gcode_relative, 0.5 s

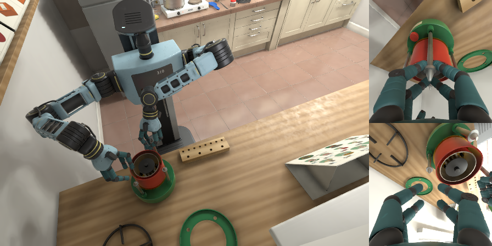R 512 -228 1025, 24 34 -91, -82 58 0, 26, tips 18 -21 131, 19 21 131, -19 21 131, -19 -21 131. L 391 -116 958, 34 -28 -90, 63 78 0, 7, tips 19 10 131, 19 -12 131, -19 -6 130, -19 6 130. Base. Camera 880 -77 1650, -61 15 -78, 35 93 -9

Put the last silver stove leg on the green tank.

T1 G91 G1 X0.0 Y0.0 Z0.0 A0.0 B0.0 C0.0 S26.0
T2 G91 G1 X1.5 Y-1.2 Z-13.2 A0.2 B0.7 C0.0 S0.0
